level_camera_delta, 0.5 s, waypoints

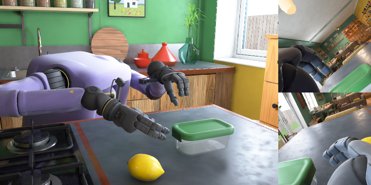R 48 256 688, 86 46 22, 25 0 -97, 83, tips 17 -11 104, 26 92 107, 7 92 107. L 130 205 822, 28 73 -62, -29 68 67, 44, tips 17 -10 105, 26 -70 106, 7 -70 106. Camera 329, 0 23 97, 100 0 0

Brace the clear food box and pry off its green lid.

R539536483500497502500i500500500m500500500 L500500500500500500501t500500500i500501500m500500500
